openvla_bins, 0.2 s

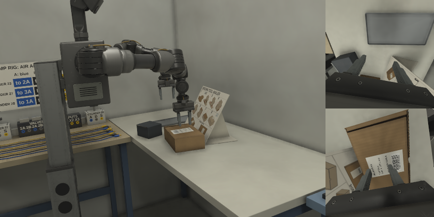R 123 82 1611, 10 97 21, -97 14 -19, 47. L 32 -76 1983, 8 99 14, 97 -11 20, 76. Base. Camera 540, -7 -98 -21

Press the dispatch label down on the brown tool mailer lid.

128 106 103 124 128 129 196 128 128 128 128 128 128 176 128 128 128
